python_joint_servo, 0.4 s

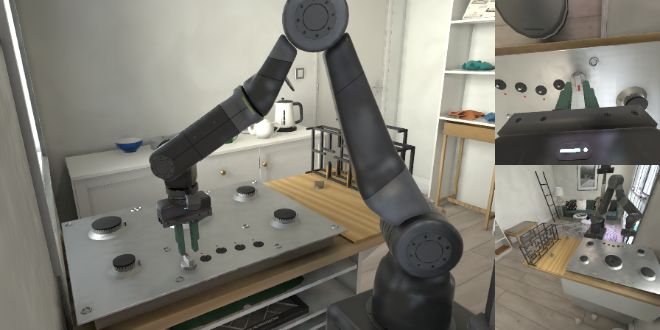R joints -59 34 90 0 57 -127, 358 370 99, 0 -1 -100, -10 100 -1, 20. Torso joints 459. Base. Camera -373 530 519, 88 -38 -30, -40 -91 -4
arm.servo_j([-1.030, 0.591, 1.568, -0.004, 0.986, -2.209])
arm.gripper.move(0.020)
torso.move(0.459)
base.move(0.000, 0.000, 0.000)

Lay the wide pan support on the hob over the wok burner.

arm.servo_j([-1.027, 0.587, 1.573, -0.003, 0.984, -2.212])
base.move(0.011, -0.058, 0.000)
